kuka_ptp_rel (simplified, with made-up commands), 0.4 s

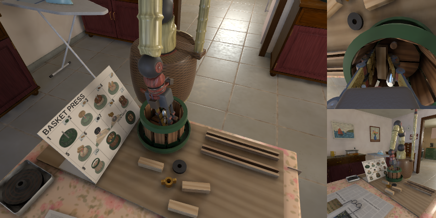R joints -27 3 48 106 38 21 -9, 395 258 888, -2 24 -97, 2 -97 -24, 33. Torso joints 264. Base. Camera 852 516 1519, -60 -36 -71, -52 86 0

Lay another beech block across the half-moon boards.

PTP_REL {A1 0.40, A2 -2.22, A3 -4.18, A4 3.13, A5 -4.50, A6 2.73, A7 4.49}
